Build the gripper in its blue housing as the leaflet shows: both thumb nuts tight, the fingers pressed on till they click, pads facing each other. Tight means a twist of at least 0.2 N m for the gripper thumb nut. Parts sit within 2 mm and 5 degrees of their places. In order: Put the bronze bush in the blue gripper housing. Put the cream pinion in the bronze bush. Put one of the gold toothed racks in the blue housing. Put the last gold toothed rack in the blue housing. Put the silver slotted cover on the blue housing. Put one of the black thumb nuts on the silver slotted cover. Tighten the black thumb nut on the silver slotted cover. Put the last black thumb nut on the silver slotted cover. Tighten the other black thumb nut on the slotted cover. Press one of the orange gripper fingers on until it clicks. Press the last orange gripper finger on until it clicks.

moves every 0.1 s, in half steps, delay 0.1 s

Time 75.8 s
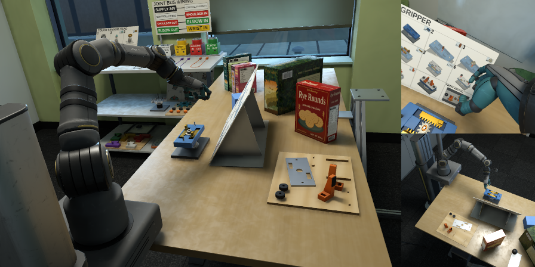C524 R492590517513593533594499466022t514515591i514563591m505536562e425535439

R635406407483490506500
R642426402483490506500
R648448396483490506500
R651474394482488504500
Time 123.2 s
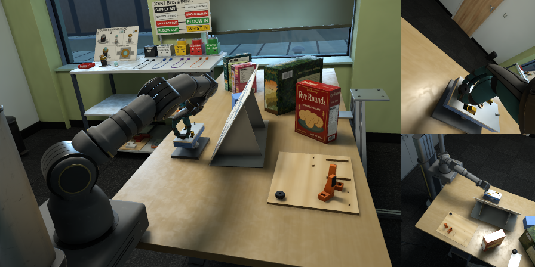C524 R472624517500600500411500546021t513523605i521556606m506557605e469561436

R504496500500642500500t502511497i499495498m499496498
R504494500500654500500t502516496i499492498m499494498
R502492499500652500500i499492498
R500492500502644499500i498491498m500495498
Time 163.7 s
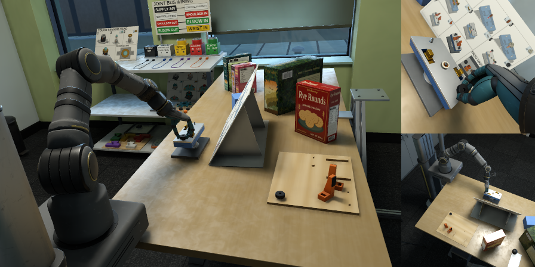C524 R472624517499600501600501506019t515522605i520554605m505553604e420541447

R497496507496424498500t500498500i500501500m500501500
R498500504497396499500t500498500i500502500m500501500
R498506501499390498500t500498500m500501500
R500506500500418500500t500496500i500505500m500504500
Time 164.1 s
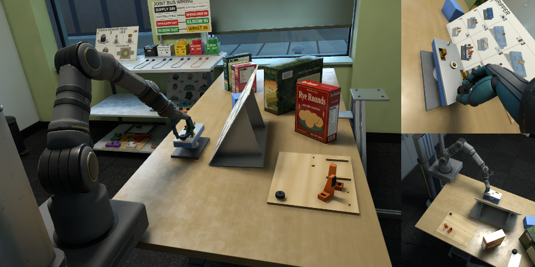C524 R472624517500600499590501544023t514520605i520556605m505555604e422537443

R500502500502452499500t499497500i500505500m500506500
Rm500506501
Rt499500500m500503501
hold
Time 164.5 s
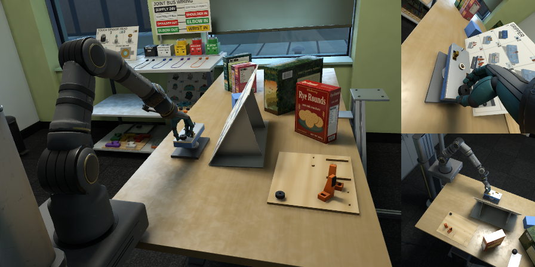C524 R472625517501600500574500567032t513517605i520561605m505561605e427534439

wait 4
R502502499
hold
hold
R502500499
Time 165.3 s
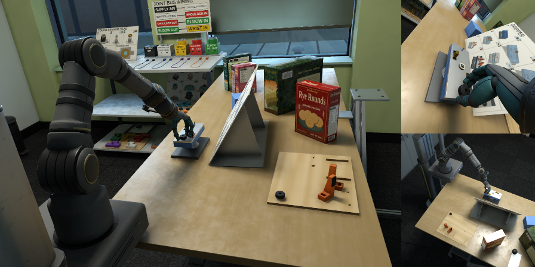C524 R472625517500600500574500567032t513517605i520561605m505561605e428534439

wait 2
R502498499499504503500t500507500i500495500m500495500
R501498497501506502500
R501498497501506502500t500507500i500495500m500495500
R501498497500504500500t500501499i500495500m500495500
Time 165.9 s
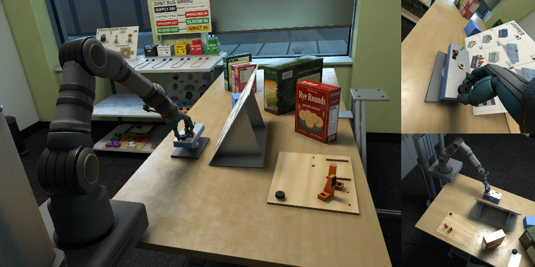C524 R472625517500600500575501566023t513521605i520557605m505557605e428534439

Ri500495500m500495500
Rt500508498i499498499m500497499
Rt501520494i499493497m500494496
Rt503529489i498489495m500489494
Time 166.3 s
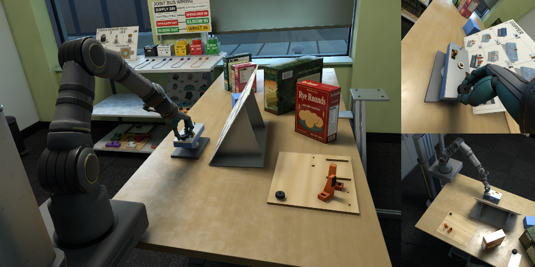C524 R472625517500600500576501565020t513522604i520555605m505555606e427533439

Rt503529488i498487495m499488494
hold
Rt502527489i498487496
R503498501
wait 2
R503498501500516500500
R503498501500532500500
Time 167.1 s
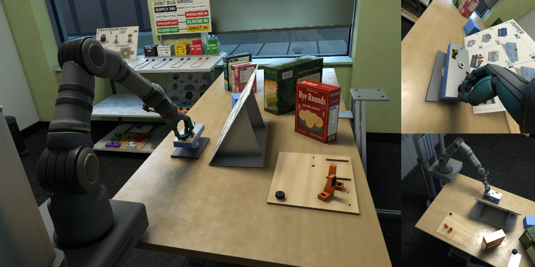C524 R472625517500600499577501564017t514524604i520555605m504554604e427534439

R503498501500544500500
R503498501500550500500
R503498501500550500500e481518523
R503498501500552500500
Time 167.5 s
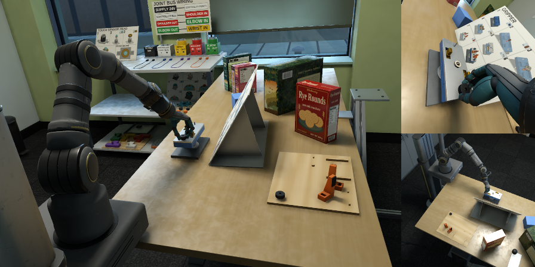C524 R472625517499600500589501546017t510525604i521554605m504554604e424535441

R503498501499552498500
R504498500499552498500t508527489
R504498500499552498500
R505498497500550500500t512527489m500487495
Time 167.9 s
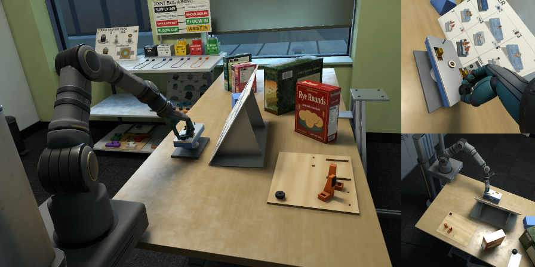C524 R471625517499600500598501521016t506525604i521553604m504555605e421539445

R505498497500538500500
Rt514527489
hold
hold
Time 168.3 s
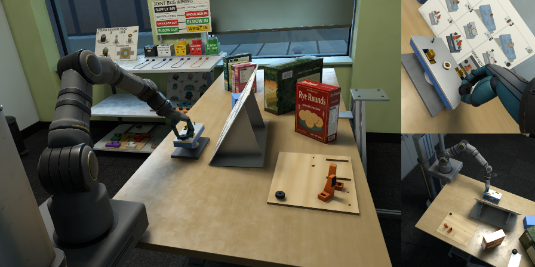C524 R472625517499600500600501502016t506525603i521553604m505555605e420542449

Rt515528488i497489496
hold
Rt516528488
hold
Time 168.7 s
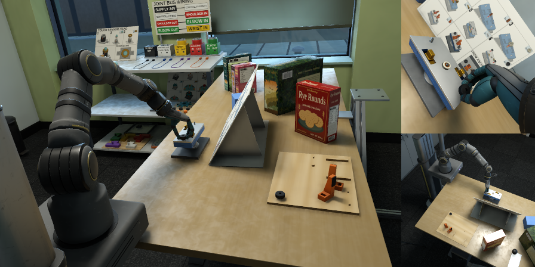C524 R472625517499600500600501502016t507525604i521553604m505555605e420543449

Rt517528488i497488496
hold
R502500499500500500500
hold
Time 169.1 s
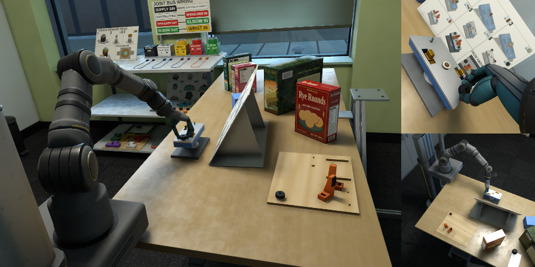C524 R472625517499600500600501502017t510524604i521553605m505555605e420542449

hold
hold
R502500499500500500500
hold
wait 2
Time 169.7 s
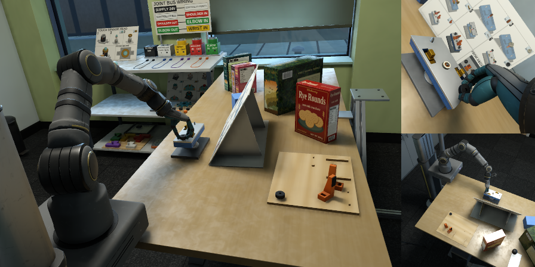C524 R472625517500600500600500503017t511524604i521553605m505555605e420542449

R503500498500490500500t511521492i497491496m500491496
R503498498500476500500t503506499i499497499m500497499
R503498498500466500500t500499500i500501500m500501500
R503498498500464500500t500499500i500501500
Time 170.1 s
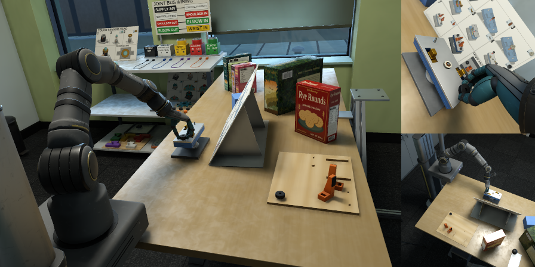C524 R472625517500600500599500510019t511523605i521554605m505555605e420541448

R503500498500472500500t500499500i500502500m500502500
Rt500499500i500502500m500503500
Rt500495499i500506500m500505500
Rt501495499i500505500m500503500
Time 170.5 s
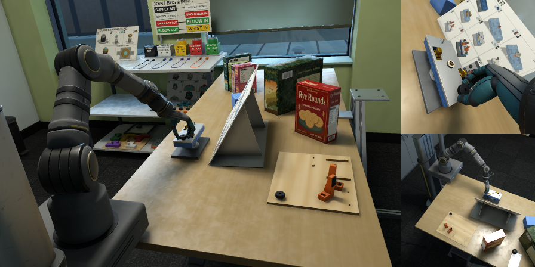C524 R472625517500600500597500525026t511520605i521557605m505559605e421539445

Rt501497499i499503500
Rt501500500
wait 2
R500486500t500497500i500504500m500504500
R502470499
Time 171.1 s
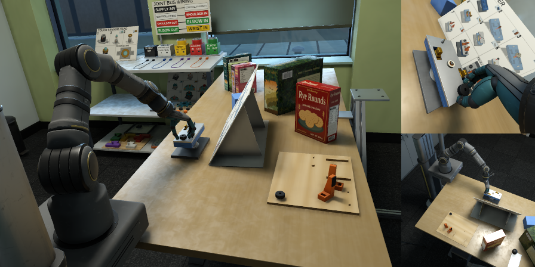C524 R472625517500600500597500525030t512517604i520560605m505560605e421539445

R510440486500502500500
R523418469500504500500
R544404438500506500500
R563402409500510500500
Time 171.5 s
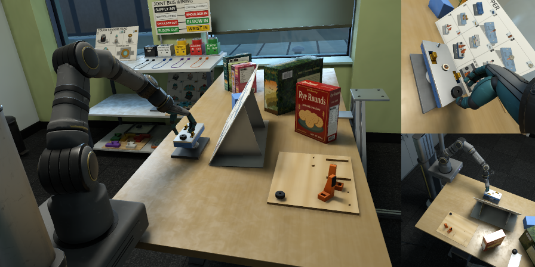C524 R473618515500600500597500524037t512515604i520564605m505564605e422535442

R579406388498512501500
R587416375498514501500
R596434370498514501500
R604454367500514500500
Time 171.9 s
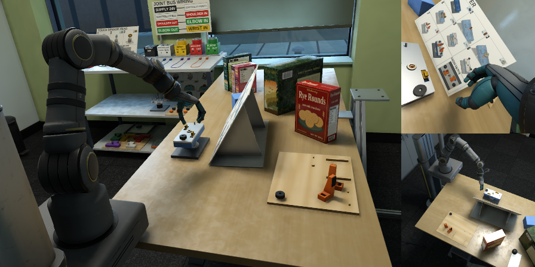C524 R484603500500600500598500519037t512514604i520564605m505564605e424526428

R611484368500514500500
R613510371498514501500
R616536376498516501500
R616552381498516501500
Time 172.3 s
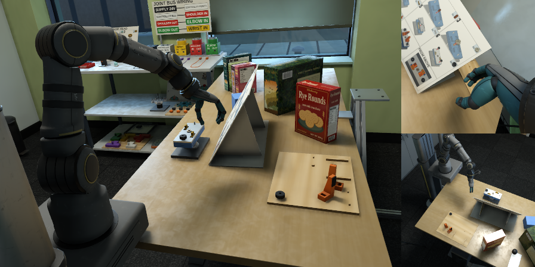C524 R500598479499600500599500511037t512514604i520564605m505564605e428522418

R619566388499516498500
R618578394499514498500
R617588401499514498500
R614596408500512500500
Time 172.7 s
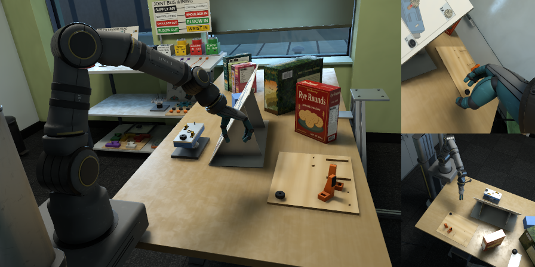C524 R521609459499600499600501502037t512514604i520564605m505564605e437526423

R610596415502512499500
R601594423502510499500
R580588439501508497500
R558580457501506497500
